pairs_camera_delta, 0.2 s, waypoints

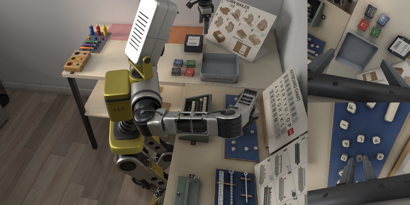R 416 127 1300, 7 72 69, 96 -24 15, 20. L 265 -408 1468, 7 72 69, -7 -68 73, 110. Base. Camera 1051, -7 -72 -69

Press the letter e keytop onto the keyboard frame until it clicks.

R: position x=+1 y=+0 z=+0 rotation rx=+0.1 ry=-0.6 rz=-0.4 | L: position x=+0 y=+0 z=+0 | base forward=+0 left=+0 turn_left=+0.0
